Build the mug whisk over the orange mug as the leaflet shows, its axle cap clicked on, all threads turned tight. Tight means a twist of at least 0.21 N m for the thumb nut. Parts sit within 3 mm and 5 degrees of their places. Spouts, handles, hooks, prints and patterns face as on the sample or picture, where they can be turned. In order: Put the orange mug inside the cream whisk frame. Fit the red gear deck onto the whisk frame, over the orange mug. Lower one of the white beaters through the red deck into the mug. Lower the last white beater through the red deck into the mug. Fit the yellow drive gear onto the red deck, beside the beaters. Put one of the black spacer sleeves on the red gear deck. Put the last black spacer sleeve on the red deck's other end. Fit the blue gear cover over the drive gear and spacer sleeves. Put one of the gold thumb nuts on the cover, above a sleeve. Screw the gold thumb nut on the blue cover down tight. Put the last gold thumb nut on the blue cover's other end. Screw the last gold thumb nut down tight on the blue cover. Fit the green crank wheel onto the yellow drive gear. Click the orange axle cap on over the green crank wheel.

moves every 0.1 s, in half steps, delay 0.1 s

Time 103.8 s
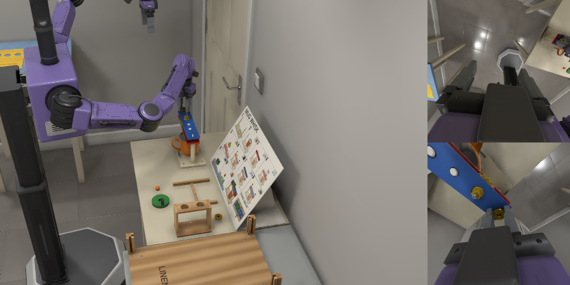C534 R472762696500600500408500539025e444722618 L427695764500600500536500407094e346659765

R500500500500626500500
R500500500500630500500e507480494
R500500500500632500500
R500500500500632500500e506478496
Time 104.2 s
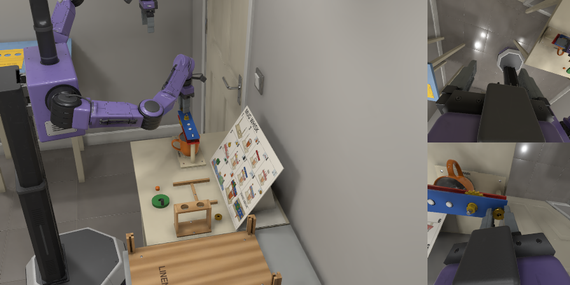C534 R472762696500600500453500588025e445719617 L427695764500600500536500407094e345659765

R500500500500632500500
R500500500500632500500e504478495
R500500500500632500500
R500500500500632500500e504476500
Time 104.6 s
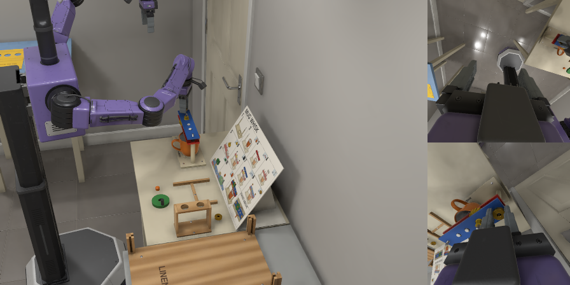C534 R472762696500600500528500596025e447715616 L427695764500600500536500407094e345659765

R500500500500632500500
R500500500500632500500e503478499
R500500500500632500500
R500500500500632500500e502476501
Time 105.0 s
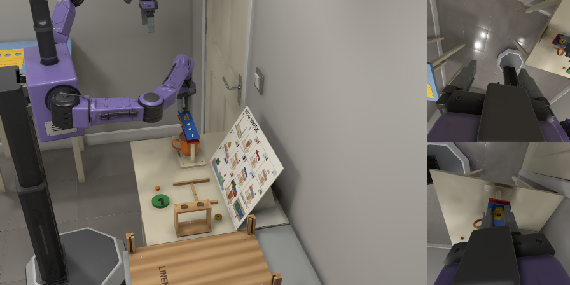C534 R472762696500600500587500549025e447710616 L427695764500600500536500407094e345659765

R500500500500632500500
R500500500500634500500e501476503
R500500500500634500500
R500500500500632500500e499476502
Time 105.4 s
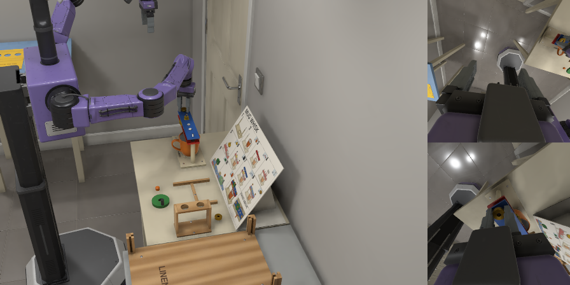C534 R472762696500600500597500474025e447706616 L427695764500600500536500407094e345659765

R500500500500632500500
R500500500500632500500e497472501
R500500500500632500500
R500500500500632500500e496470505
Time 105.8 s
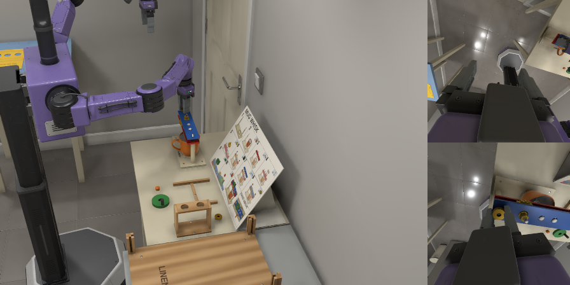C534 R472762696500600500551500414025e447701616 L427695764500600500536500407094e345659765

R500500500500632500500
R500500500500632500500e494470504
R500500500500634500500
R500500500500630500500e493472506
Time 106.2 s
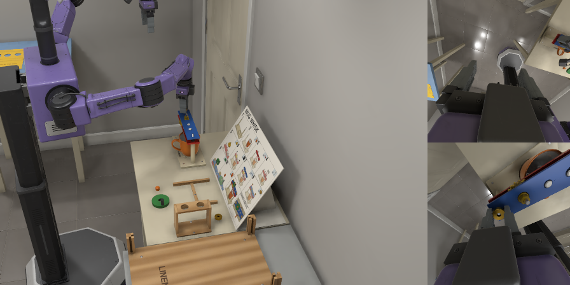C534 R472762696500600500477500403025e446695617 L427695764500600500536500407094e345659765

R500500500500616500500
R500500500500594500500
R500498500500560500500
Re498496499
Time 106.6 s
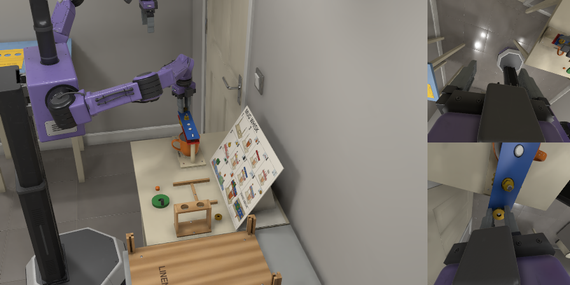C534 R472762696500600500420500440025e445691618 L427695764500600500536500407094e345659765

hold
hold
hold
hold
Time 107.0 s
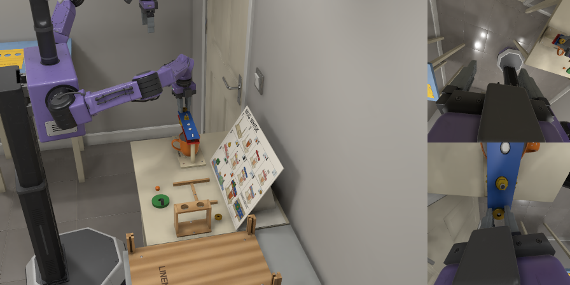C534 R472762696500600500413500451025e445690619 L427695764500600500536500407094e345659765

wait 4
R500496500500500500514
hold
R498498499
hold
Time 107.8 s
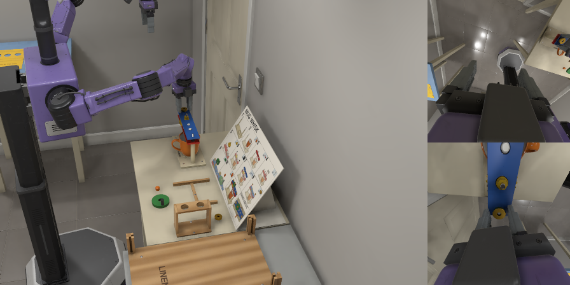C534 R472762696500600500413500451039e445690619 L427695764500600500536500407094e345659765

R498502499500486500500
R500500500500462500500
R500500500500430500500e505518494
R500500500500400500500
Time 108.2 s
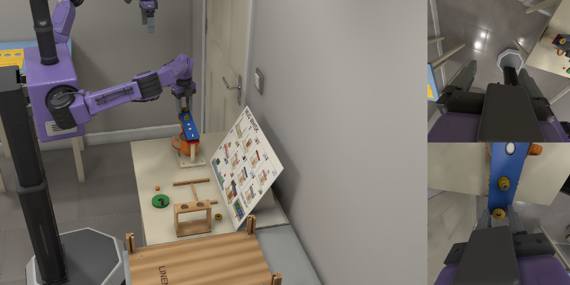C534 R471762696500600500419500441039e445690618 L427695764500600500536500407094e345659765

R500500500500380500500e509534491
R500500500500372500500
R500500500500368500500e507534494
R501500498500368500500
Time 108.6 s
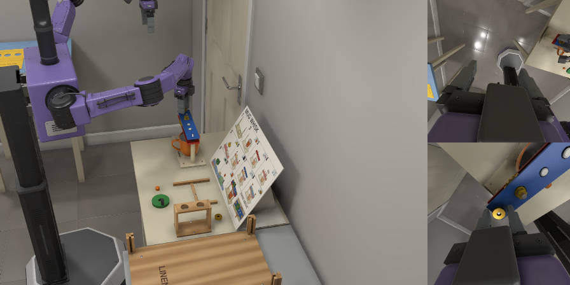C534 R472762696500600500475500403039e446695617 L427695764500600500536500407094e345659765

R500500500500368500500e505536494
R500500500500368500500
R500500500500368500500e503536497
R501500498500368500500
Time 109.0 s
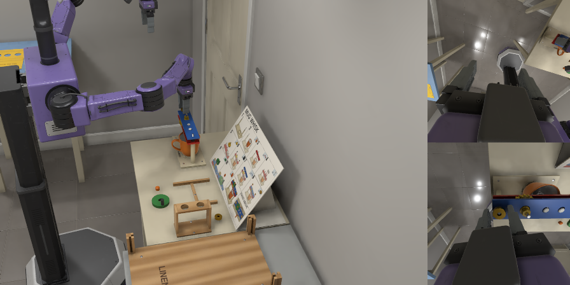C534 R472762696500600500550500413039e447700616 L427695764500600500536500407094e345659765

R500500500500368500500e503530499
R500500500500368500500
R498500499500368500500e500530500
R498500499500368500500
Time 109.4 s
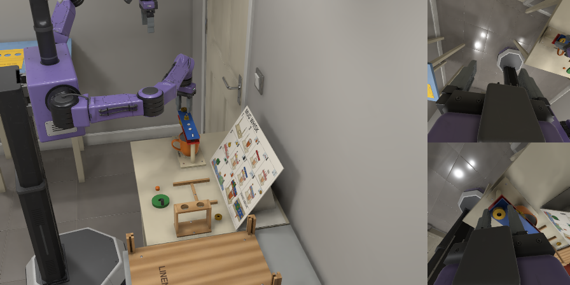C534 R472762696500600500596500472039e447705616 L427695764500600500536500407094e345659765

R500500500500368500500e497534501
R500500500500368500500
R500500500500368500500e497530503
R500500500501368498500
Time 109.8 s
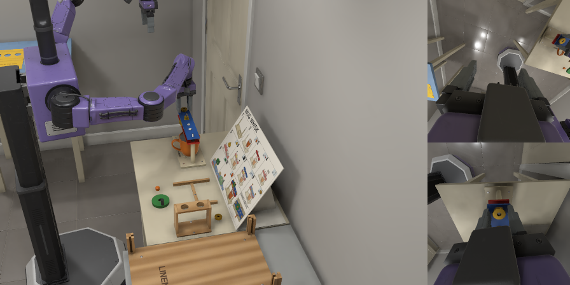C534 R472762696500600500588500547039e447710616 L427695764500600500536500407094e345659765

R500502500500368500500e496528505
R500500500500368500500
R500500500500368500500e494528504
R500500500501368498500
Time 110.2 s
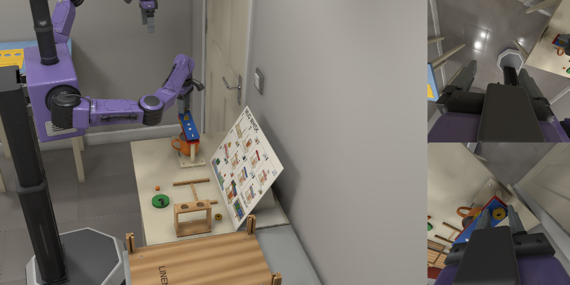C534 R472762696500600500530500595039e447714617 L427695764500600500536500407094e345659765

R500500500501368498500e494530504
R500500500500368500500
R501500498500368500500e492528507
R499500497500368500500
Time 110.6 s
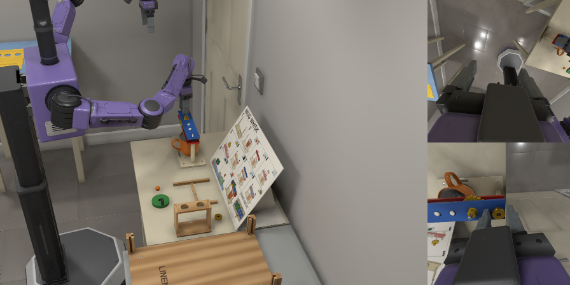C534 R472762696500600500455500589039e446719617 L427695764500600500536500407094e345659765

R498500499500376500500e492526507
R500500500500394500500
R500500500500422500500
R500500500500456500500
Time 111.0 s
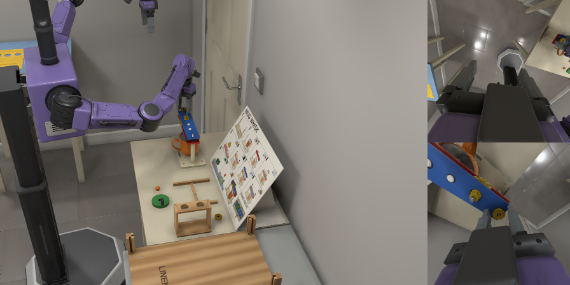C534 R472762696500600500408500540039e444723618 L427695764500600500536500407094e346659765

hold
hold
R500500500500500500471
hold
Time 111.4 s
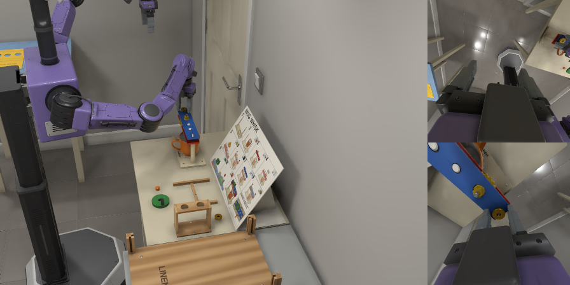C534 R471762696500600500404500527039e444723618 L427695764500600500536500407094e346659765

hold
hold
R500500500500514500500
R500500500500540500500e501496498
R500500500500572500500
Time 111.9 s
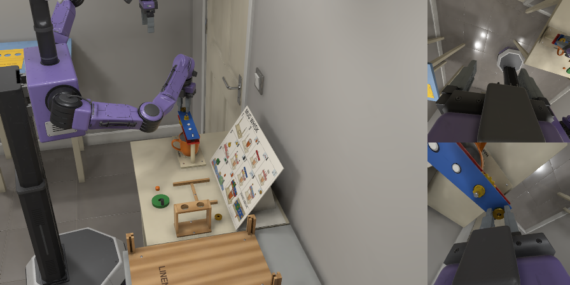C534 R472762696500600500404500528025e444723618 L427695764500600500536500407094e346659765

R500500500500600500500e504488495
R500500500500618500500
R500500500500628500500e507478494
R500500500500632500500e507476494
